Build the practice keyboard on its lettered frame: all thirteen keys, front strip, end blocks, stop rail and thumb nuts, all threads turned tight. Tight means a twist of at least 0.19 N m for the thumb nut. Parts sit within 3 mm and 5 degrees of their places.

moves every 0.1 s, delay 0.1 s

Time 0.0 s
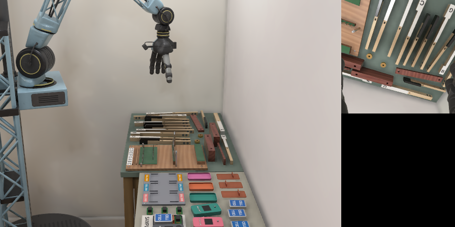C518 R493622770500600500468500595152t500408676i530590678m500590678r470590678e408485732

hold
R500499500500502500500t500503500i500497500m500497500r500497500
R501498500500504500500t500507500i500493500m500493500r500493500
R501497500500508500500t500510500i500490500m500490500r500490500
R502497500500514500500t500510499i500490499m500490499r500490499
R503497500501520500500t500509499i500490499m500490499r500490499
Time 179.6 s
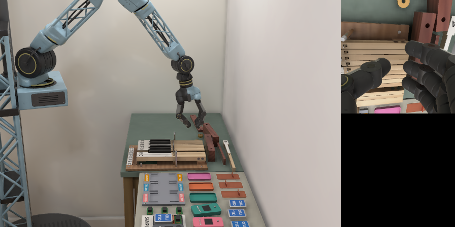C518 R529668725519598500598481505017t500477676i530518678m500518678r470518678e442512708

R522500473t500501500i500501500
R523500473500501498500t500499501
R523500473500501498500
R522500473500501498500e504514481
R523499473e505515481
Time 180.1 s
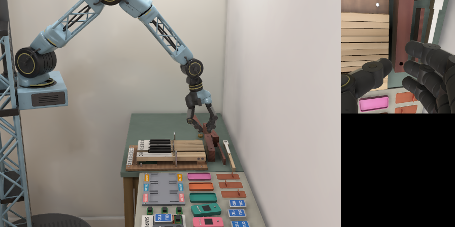C518 R542668710522597500597478503016t500479676i530518678m500518678r470518678e445520698

R524500474e506515483
R524500475e507515485
R524501475500500499500e507517485
R524502474500501498500e507518486
R524504475e508519487
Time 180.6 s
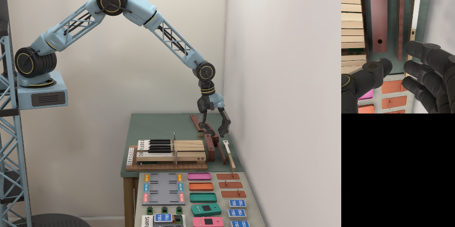C518 R553668698523597500597477503016t500479676i530518678m500518678r470518678e448527691

R523508476e509522488
R522511476e510524488
R520518479e511526490
R517523482e512527492
R512529488499500499500e512527494
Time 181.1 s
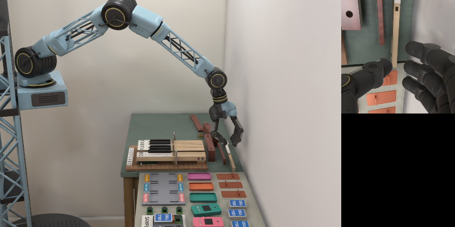C518 R565674686524597500597476502016t500479676i530518678m500518678r470518678e453539684

R508530491e510524496
R504524496
R502516499500500499500
R500508500
hold
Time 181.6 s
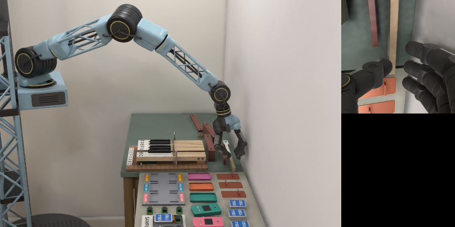C518 R568686683524597500597476502016t500479676i530518678m500518678r470518678e458550682

hold
R500499501
hold
hold
R500503500
R500506500
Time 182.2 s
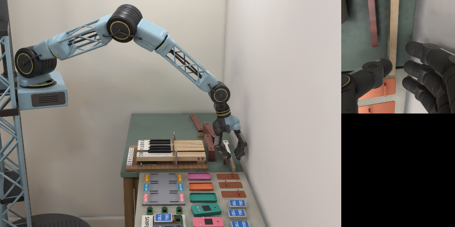C518 R568686682525597500597475502016t500479676i530518678m500518678r470518678e458551682

R500512500
R500516500
R499517500
R500514500
R500509500
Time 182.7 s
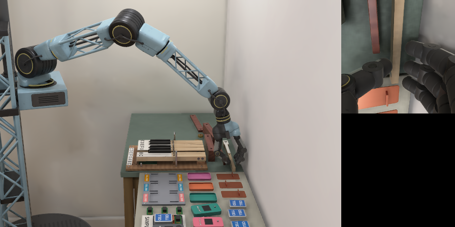C518 R568693682524597500597476502016t500479676i530518678m500518678r470518678e460555682

R500507500
R500504499
hold
R499500500
Rt500503500i500497500m500498500r500497500
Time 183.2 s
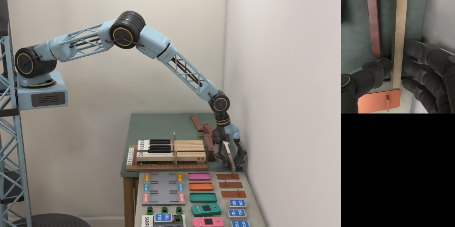C518 R568696682525597500597475502016t500479676i530518678m500518678r470518678e461557682

R500500500t500502499i500499500m500499500r500499500
Rt500511496i500495498m500495498r500494498
Rt500520491i500490496m500490496r500489496
Rt500521491i500489496m500489496r500488496
hold
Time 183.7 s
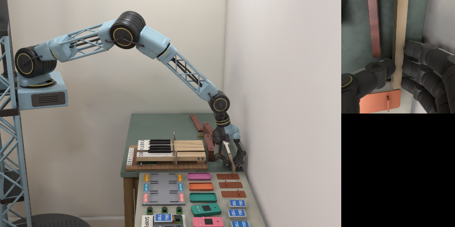C518 R568696682525597500597475502008t500485674i530516677m500516677r470515677e461557682

R498499500t500518492
R495499500t500517492m500491497r500490496
R492499500t500516493
R491499500t500515494i500491497r500491497
R493499500m500492498
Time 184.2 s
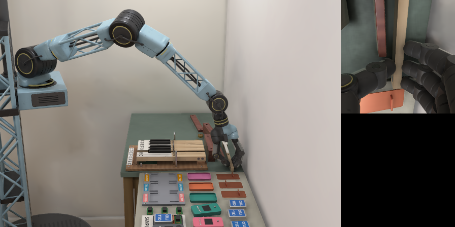C518 R566696682525597500597475502007t500485674i530516677m500515677r470515677e460555682

R496499500t500514494r500492497
Ri500492497m500493498
Rt500513494r500493497
Rt500512495i500493498m500494498
Rt500506498i500496499m500497499r500497499
Rt500501500i500499500m500499500r500499500
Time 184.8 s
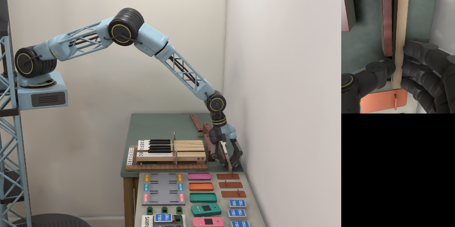C518 R564696682525597500597475502008t500484675i530516677m500515677r470515678e460554682

Rt500499500i500501500m500501500r500501500
hold
Rt500499500i500501500m500501500r500501500
Ri500501500m500501500r500501500
Rt500499500i500502500m500502500r500501500
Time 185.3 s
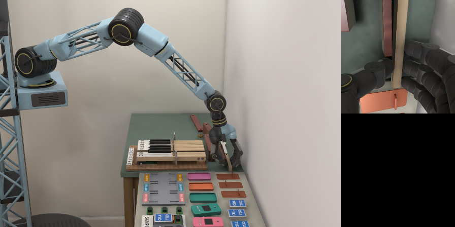C518 R564696682525597500597475502012t500482675i530518678m500518678r470517678e460554682

Rt500499499
Ri500500499
Rt500498500i500500499r500502500
Rt500498501i500501500
Rt500498501m500501500
Rt500498501
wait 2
R501500500500501502500t500499500
R501501500500501505500
R503502500500500509500
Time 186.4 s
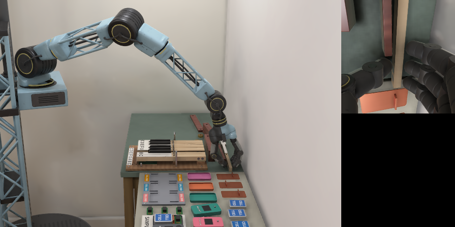C518 R564696682524597500597476502017t500479676i530519678m500519678r470519678e460554682

R503502500500500512500
R503502500500500511500
R502501501500500508500
hold
hold
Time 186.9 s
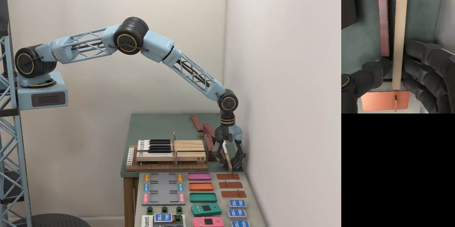C518 R565696682507600500600493502018t500478676i530519678m500520678r470519678e465564684

hold
Rt500503500i500498500m500497500r500497500
R500500500t500505500i500496500m500496500r500495500
Rm500496500
Rt500505500i500496500m500495500r500495500
Rt500499500i500496500m500495500r500499500
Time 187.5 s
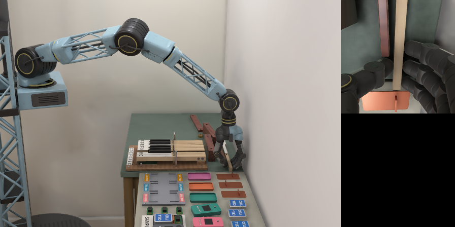C518 R565697682506600500600494501011t500482676i530516678m500516678r470516678e465564685

Rt500501500i500501500m500501500
Rt500512495i500496498m500496498r500494498
Rt500523489i500491496m500490495r500488495
Rt500530484i500485494m500485493r500484493
Rt500528485r500484493
Rt500527486m500485494
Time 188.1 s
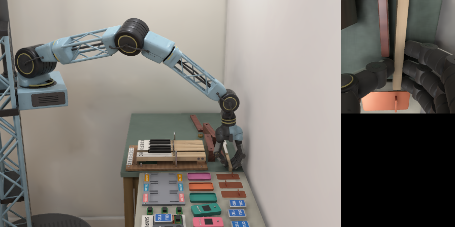C518 R565697682506600500600494501007t500484675i530515677m500514677r470514678e465564685

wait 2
R500494500
R500488500
R500479500
R499474500
R500471500
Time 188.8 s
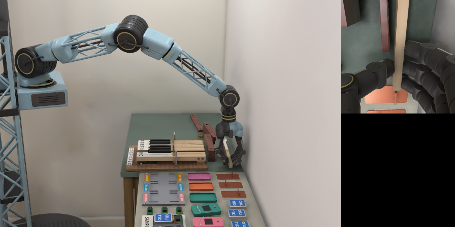C518 R565689682507600500600493501006t500485675i530515677m500514677r470514678e463559685

R499472501500499501500
R497472502500496501500e492484496
R493472503500491500500
R487476504500484500500
R482482508501478500500
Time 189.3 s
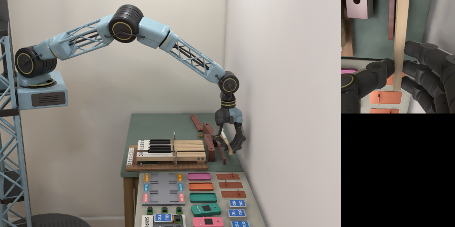C518 R563676683507600500599494511006t500485675i530515677m500514677r470514678e460551684

R480488508501474500500
R479491508501473500500
R478494509501473500500
R478497509501472500500
R478498509501472500500
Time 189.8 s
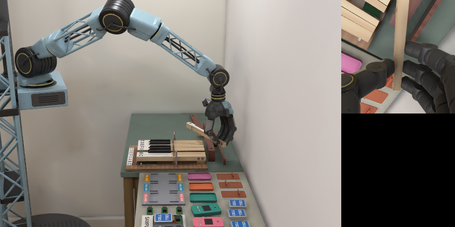C518 R552671688506600503583493555006t500485675i530515677m500514677r470514678e452542678

R478499508501472500500e487497482
R479500509501473501500e488499482
R479501508501473501500e489500484
R479502509501472501500e490500486
R478504510501472501500e491502486
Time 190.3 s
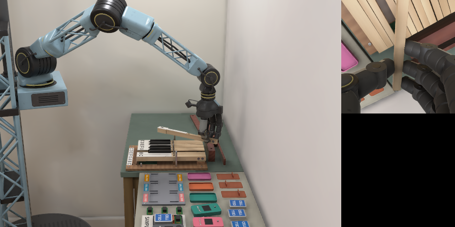C518 R541672692503600507546493588006t500485675i530515677m500514677r470514678e445539670

R479505509501473500500e492503486
R480509508501475500500e493505487
R483512507501479501500e497507490
R486514506501483501500e500509492
R492513503500490501500e502509495
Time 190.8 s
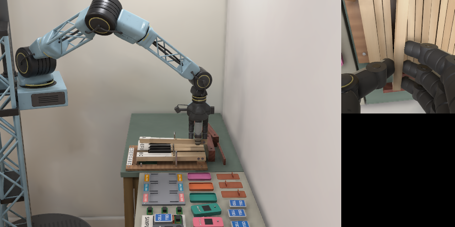C518 R531676696499600509503491600006t500485675i530515677m500514677r470514678e441541663

R496511502500495501500
R499506501
Rt500526487i500485494
hold
hold
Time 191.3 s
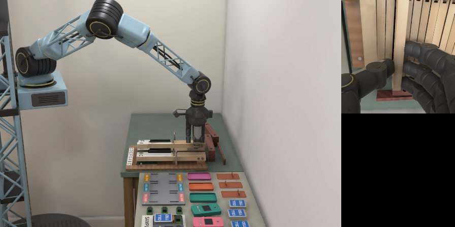C518 R529680697498600509496491600006t500485675i530515677m500514677r470514678e442544662

R500502501
R500504501
R500505500
R500505500
R499505500500500499500
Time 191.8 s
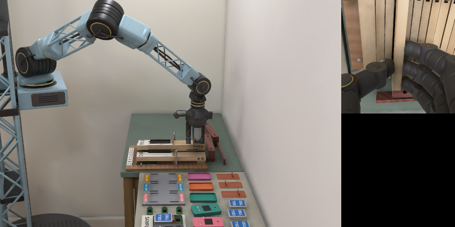C518 R529682697498600509496491600006t500485675i530515677m500514677r470514678e443545662

R499504500
R499502499500499498500
R499501500500499497500
R498501500500500495500
R498501501500500495500
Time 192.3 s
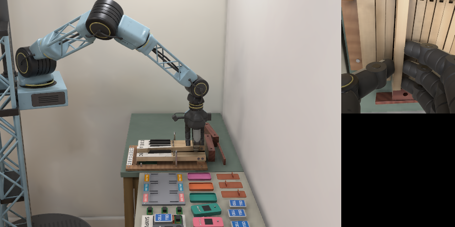C518 R529684697502600509495491600006t500485675i530515677m500514677r470514678e442545661

hold
hold
hold
Rt500514494i500492497m500492497r500492497
Rt500499500i500499500m500499500r500499500
R500501500i500501500m500501500r500501500
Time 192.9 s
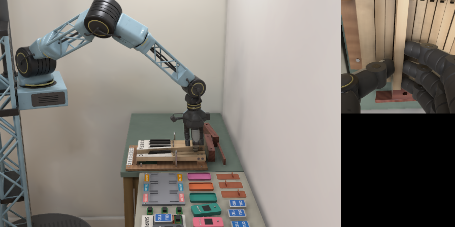C518 R529684697505600509495492600007t500484675i530514677m500514677r470514678e441543661

hold
Rt500500499i500501500m500501500r500501500
Ri500501500m500501500r500501500
Rr500501499
hold
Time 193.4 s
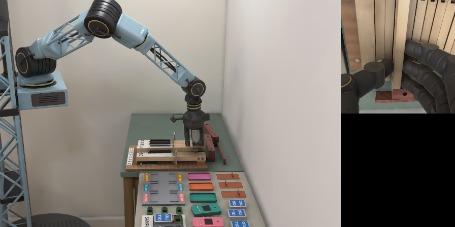C518 R529684697505599509495492599011t500482675i530517678m500516678r470516678e441543661

hold
Rt500499501m500501500r500502501
Rt500498501i500501500
R500497500m500501500
R500492500500501500500
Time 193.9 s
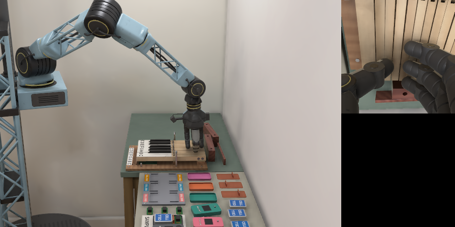C518 R529684697505599509494492599013t500481675i530517678m500517678r470518678e441543661

R503490499500505500500
R508492498500512500500
R514495497500519501500
R518496497500525501500
R521497496500530501500e512499517
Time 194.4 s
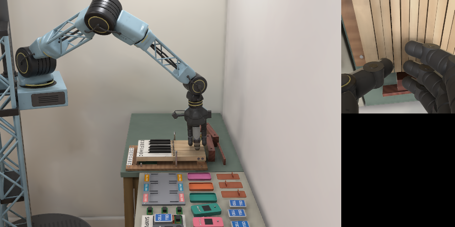C518 R532681696506599508510491599014t500480675i530518678m500518678r470518678e442540664

R524498495500534501500e515501520
R526499494500537502500e517502523
R527499495500538502500e518504525
R527500495500538501500e518506524
R527502494500538501500e517508523
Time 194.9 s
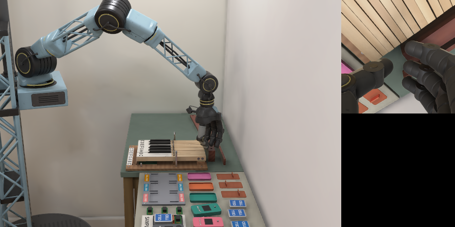C518 R545679694507600504567492574014t500480675i530518678m500518678r470518678e450541675

R525503494500536501500e517510521
R523505495500532501500
R519507496500527500500
R515510497500522500500
R511511498500516500500
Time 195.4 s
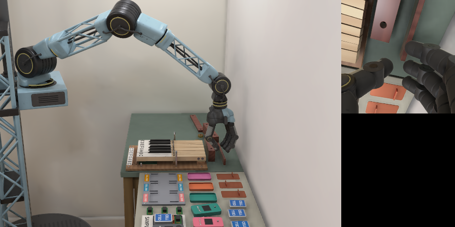C518 R557682691506600500597494522014t500480675i530518678m500518678r470518678e458547685

R506511499500509499500
R503508499500504499500
R501503500
hold
hold
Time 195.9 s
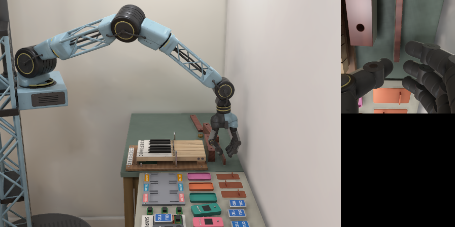C518 R561686690507600500600493506014t500480675i530518678m500518678r470518678e461552688

hold
R499502500
R499505500
R500510500
R500513501
R500514501
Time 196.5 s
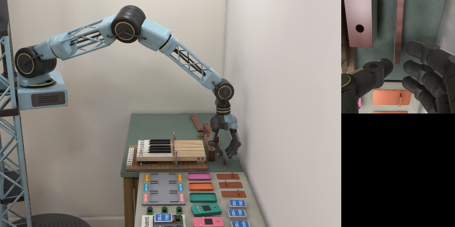C518 R560688690507600500600493506014t500480675i530518678m500518678r470518678e462553688

R500511500
R500508499
R500506500
R500504500
hold
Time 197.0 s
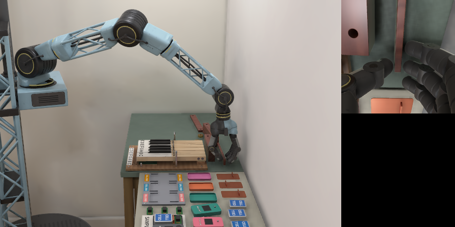C518 R561694690507600500600493506014t500480675i530518678m500518678r470518678e464557688

hold
Rt500501500i500499500m500499500r500497499
Rt500504500i500496500m500495500r500495499
hold
Ri500496500r500497500
Rt500505498i500498499m500497499r500498499
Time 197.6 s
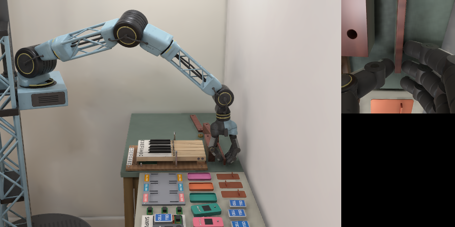C518 R561694690507600500600493506008t500483676i530515678m500515678r470514678e464557688

Rt500513495i500495498m500494497r500494498
Rt500517492i500493497m500491496r500492497
R500499498t500513494i500494498r500494498
R502499496t500511495m500488496
R504499492t500509497
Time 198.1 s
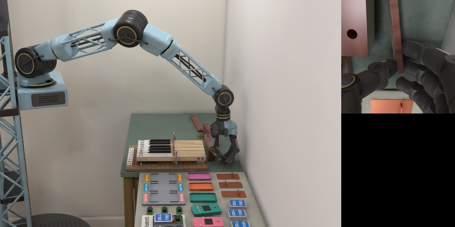C518 R561694690507600500600493506004t500488674i530512677m500516678r470507675e463557688

R505500489t500508497i500496499m500488496r500500501
R505500487t500507497i500497499m500489496r500501501
R506499488t500506497i500498499m500492497r500502501
R504500491t500505498m500493497
R503500494t500503499i500499500m500495499
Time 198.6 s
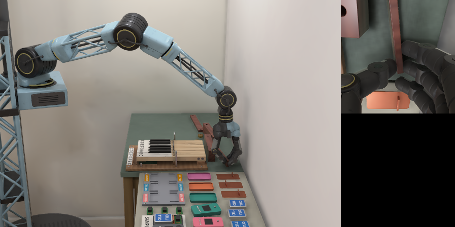C518 R563694685507600500600493506005t500487674i530512677m500515678r470507676e464560686

R501500497t500501500i500499500m500498500r500499500
Rt500500499i500500499m500501500r500499500
Rt500500499i500500499r500500499
Rt500499500i500501500r500501500
Rt500499500i500502500m500501499r500502500
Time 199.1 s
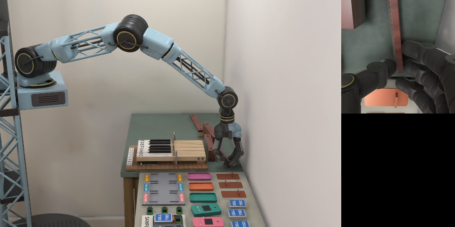C518 R564694683507600500600493506008t500486675i530513677m500517679r470507676e464561685

Rt500497500i500503500m500503499r500504500
Rt500494500i500505500m500505499r500508501
Rt500494501i500504501m500503500r500509502
Ri500503501m500501501r500508502
Ri500502501
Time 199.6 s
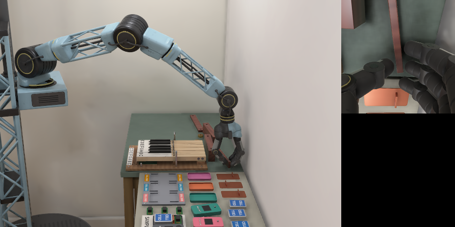C518 R564694683507600500600493506017t500481675i530517677m500521678r470514677e464561685

Rm500499500
hold
Ri500501500r500501500
hold
R500499500
R500495500
R500490500t500501500i500499500m500498500r500499500
R499481501m500499500r500499500e495489497
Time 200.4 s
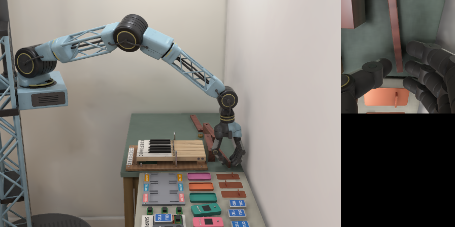C518 R564693683507600500600493506018t500479676i530520678m500520678r470519678e464560685

R498474503t500507498i500497499m500496499r500497499
R492469510500499500500t500499500i500501500m500499500r500501500
R484471520t500505498i500497499m500497499r500498499
R476482531500496501500t500498501i500500501m500500501r500500501
R475493534500493501500t500501500i500499500m500499500
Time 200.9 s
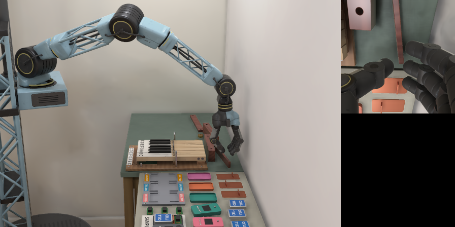C518 R561681687507600500599493507012t500482675i530518677m500517678r470518677e459549686

R495500516500490501500t500505498i500498499m500497499r500498499
R517501493501490500500t500498501i500500501m500501500r500499500
R524511482501493500500i500500501m500501500
R518518485m500502501r500501501
R510517494t500498501
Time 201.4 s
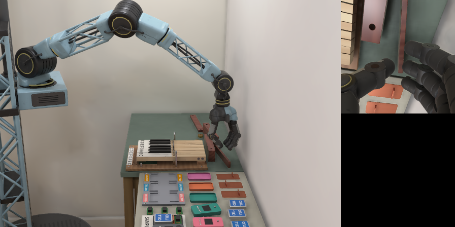C518 R561680691507600501597493521011t500482675i530517678m500517678r470517678e460549686

R504512497
R501507499
R500502500
hold
hold
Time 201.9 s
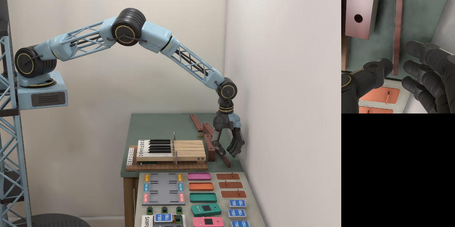C518 R563686690507600501597493522014t500480676i530517678m500518678r470517678e462555686

R500503500
R500506500
R500511500e502509497
R499514500
R499515499
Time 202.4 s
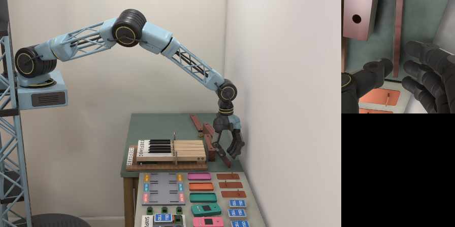C518 R563688690507600501597493522014t500480676i530517678m500518678r470517678e462556686

R500512500
R500510500
R500508500
hold
hold
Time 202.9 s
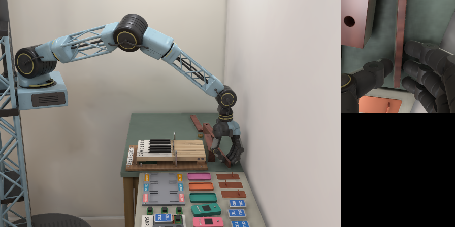C518 R563695689507600501597493522014t500480676i530517678m500518678r470517678e464561685

Rt500502500i500497500m500498500r500498500
Rt500505500i500494500m500495500r500495500
Rm500495500
Rt500505500i500494500m500494500r500495500
Rt500500499i500499500m500494500r500499500
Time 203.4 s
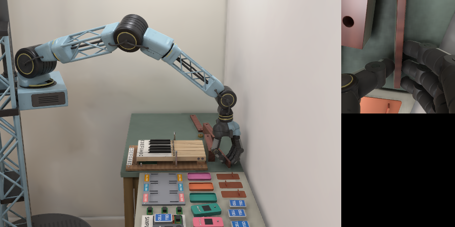C518 R563695689507600501597493522008t500483676i530513679m500514678r470514678e464561685

Rt500506497i500496498m500497498r500497498
Rt500518492i500490495m500492496r500491496
Rt500528486i500485493m500488494r500486494
Rt500530484i500485493m500486493r500485494
Rm500485493
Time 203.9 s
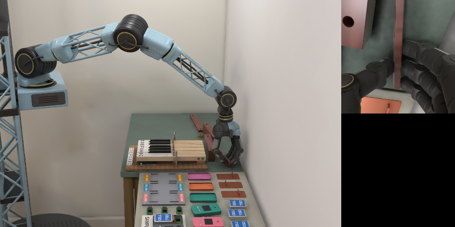C518 R563695689507600501597493522004t500485675i530511678m500512678r470513678e464561685

R500500500t500528485i500484493
hold
hold
R500494500
R500487500
R499479500
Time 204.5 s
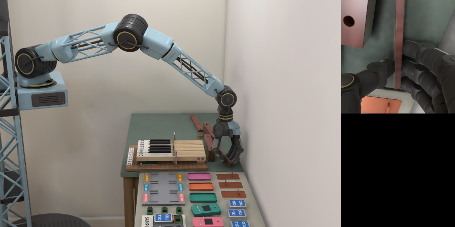C518 R563693689507600501597493522003t500485675i530511678m500512678r470513678e463559685

R499475501500500501500
R500472500
R499471501500499500500
R494470502500495500500
R488469505500490500500e486476493
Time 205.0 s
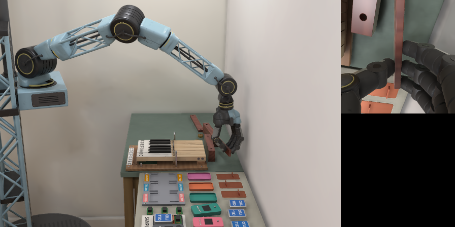C518 R563680690507600501597493523003t500485675i530511678m500512678r470513678e461552686

R479472510500483500500e481473488
R471476514501476500500e478471487
R463481517501470500500e476471486
R458485520500466500500e475474484
R455489521500463501500
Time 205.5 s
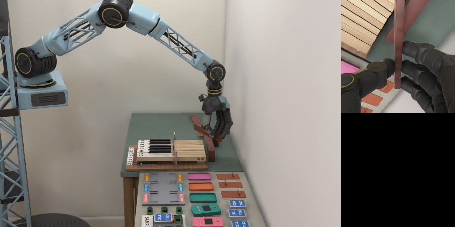C518 R549668696507600503580493559003t500485675i530511678m500512678r470513678e450537681

R455491521501462501500
R455494521501462501500
R454496522501462501500
R455497522501462501500
R455498522501462501500e481494482
